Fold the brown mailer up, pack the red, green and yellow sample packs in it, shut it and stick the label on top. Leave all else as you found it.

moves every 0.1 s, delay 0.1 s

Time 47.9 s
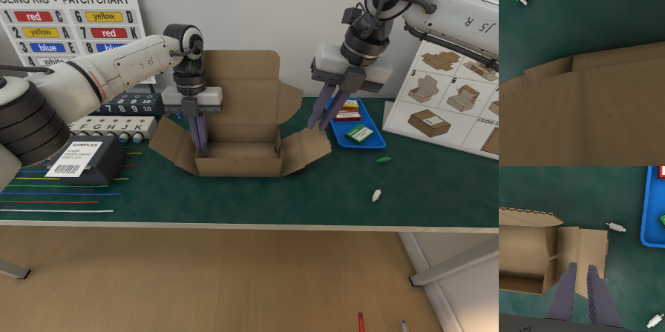C548 R540583356484598515598517490016e601530295 L465608357500599484600500498002e429540302 E497549

R537510500502503503500
R528518500501502503500 L500505500
R514527500
R503532500500500501500
R498523500
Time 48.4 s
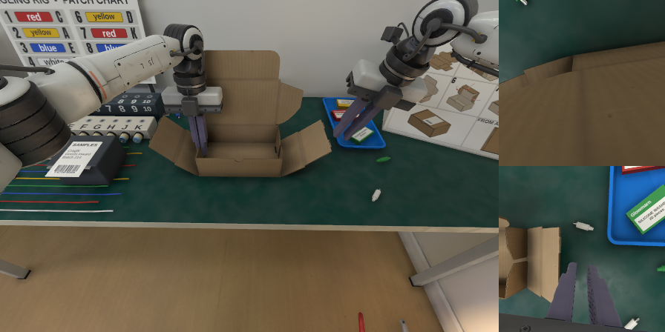C548 R555592356480596518597522486016e614535285 L465608357500599484600500498002e429540302 E497549

hold
hold
hold
hold
R493499501500500500504
R486497501500500501520
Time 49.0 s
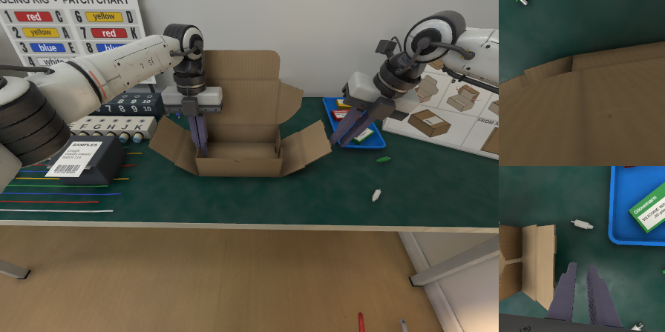C548 R554596356480596518596523486016e614537285 L465608357500599484600500498002e429540302 E497549

R485491501
R486485500499500502536
R478480501499499505500
R467479501498497508500
R461485502498495510500e487496511
